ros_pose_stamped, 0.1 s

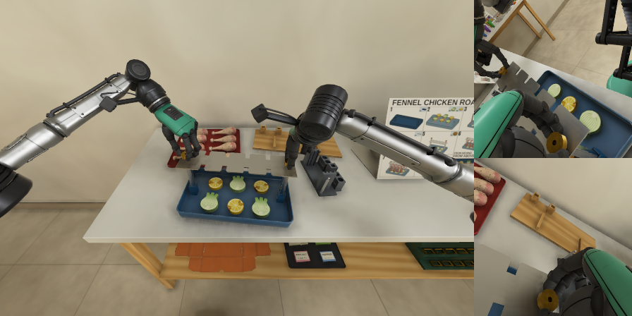R 488 -146 185, 0 1 -100, 96 -29 0, 21, tips 14 29 124, 24 65 125, 6 64 124, -10 41 57, -21 40 52. L 519 153 185, 0 -1 -100, 43 90 -1, 19, tips 17 -30 124, 24 -63 125, 7 -65 125, -10 -41 57, -21 -40 52. Base. Head 0 34. Camera 137 0 498, 76 0 -65, 0 -100 0
right_pose: {position: {x: 0.4878, y: -0.1464, z: 0.1848}, orientation: {x: -0.804, y: -0.595, z: -0.003, w: 0.004}}
right_gripper: {position: 0.0205}
right_thumb: {thumb_x: 0.0140, thumb_y: 0.0291, thumb_z: 0.1240}
right_index: {index_x: 0.0236, index_y: 0.0650, index_z: 0.1254}
right_middle: {middle_x: 0.0059, middle_y: 0.0642, middle_z: 0.1242}
right_ring: {ring_x: -0.0097, ring_y: 0.0409, ring_z: 0.0572}
right_little: {little_x: -0.0214, little_y: 0.0405, little_z: 0.0521}
left_pose: {position: {x: 0.5189, y: 0.1532, z: 0.1847}, orientation: {x: 0.218, y: 0.976, z: -0.004, w: 0.003}}
left_gripper: {position: 0.0194}
left_thumb: {thumb_x: 0.0167, thumb_y: -0.0296, thumb_z: 0.1244}
left_index: {index_x: 0.0237, index_y: -0.0630, index_z: 0.1252}
left_middle: {middle_x: 0.0066, middle_y: -0.0651, middle_z: 0.1251}
left_ring: {ring_x: -0.0102, ring_y: -0.0411, ring_z: 0.0574}
left_little: {little_x: -0.0215, little_y: -0.0403, little_z: 0.0517}
base: {forward: 0.0000, left: 0.0000, turn_left: 0.000}
head: {pan: 0.002, tilt: 0.601}

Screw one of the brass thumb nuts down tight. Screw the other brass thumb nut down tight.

right_pose: {position: {x: 0.4881, y: -0.1455, z: 0.1854}, orientation: {x: -0.819, y: -0.574, z: -0.001, w: 0.001}}
right_gripper: {position: 0.0204}
right_thumb: {thumb_x: 0.0140, thumb_y: 0.0281, thumb_z: 0.1240}
right_index: {index_x: 0.0236, index_y: 0.0660, index_z: 0.1254}
right_middle: {middle_x: 0.0059, middle_y: 0.0652, middle_z: 0.1242}
right_ring: {ring_x: -0.0097, ring_y: 0.0409, ring_z: 0.0582}
right_little: {little_x: -0.0214, little_y: 0.0405, little_z: 0.0533}
left_pose: {position: {x: 0.5192, y: 0.1512, z: 0.1853}, orientation: {x: 0.248, y: 0.969, z: -0.005, w: 0.003}}
left_gripper: {position: 0.0193}
left_thumb: {thumb_x: 0.0167, thumb_y: -0.0286, thumb_z: 0.1244}
left_index: {index_x: 0.0236, index_y: -0.0640, index_z: 0.1252}
left_middle: {middle_x: 0.0066, middle_y: -0.0661, middle_z: 0.1250}
left_ring: {ring_x: -0.0091, ring_y: -0.0410, ring_z: 0.0575}
left_little: {little_x: -0.0214, little_y: -0.0403, little_z: 0.0528}
head: {pan: -0.001, tilt: 0.601}
